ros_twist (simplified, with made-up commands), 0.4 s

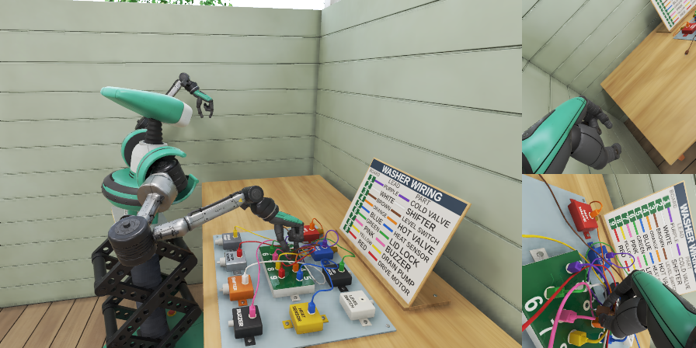R 331 -549 82, 0 -42 -91, 100 0 0, 3, tips 15 32 125, 16 56 126, 6 45 64, -10 43 57, -22 42 51. L 423 386 380, 0 -1 -100, -85 52 0, 16, tips 15 -25 124, 16 -68 125, 7 -43 74, -10 -40 65, -21 -39 60. Base. Camera -155 -1183 594, 48 82 -32, 86 -51 0

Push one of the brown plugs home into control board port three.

right_twist: {linear: {x: 0.000, y: 0.030, z: 0.008}, angular: {x: 0.00, y: 0.00, z: -0.39}}
right_gripper: {position: 0.000}
right_thumb: {thumb_x: 0.000, thumb_y: 0.000, thumb_z: 0.000}
right_index: {index_x: 0.000, index_y: 0.000, index_z: 0.000}
right_middle: {middle_x: 0.000, middle_y: 0.000, middle_z: 0.000}
right_ring: {ring_x: 0.000, ring_y: 0.000, ring_z: 0.000}
right_little: {little_x: 0.000, little_y: 0.000, little_z: 0.000}
left_twist: {linear: {x: 0.000, y: 0.000, z: 0.000}, angular: {x: 0.00, y: 0.00, z: 0.00}}
left_gripper: {position: 0.015}
left_thumb: {thumb_x: 0.000, thumb_y: 0.000, thumb_z: 0.000}
left_index: {index_x: 0.000, index_y: 0.000, index_z: 0.000}
left_middle: {middle_x: 0.000, middle_y: 0.000, middle_z: 0.000}
left_ring: {ring_x: 0.000, ring_y: 0.000, ring_z: 0.000}
left_little: {little_x: 0.000, little_y: 0.000, little_z: 0.000}
cmd_vel: {linear: {x: 0.000, y: 0.000}, angular: {z: 0.000}}
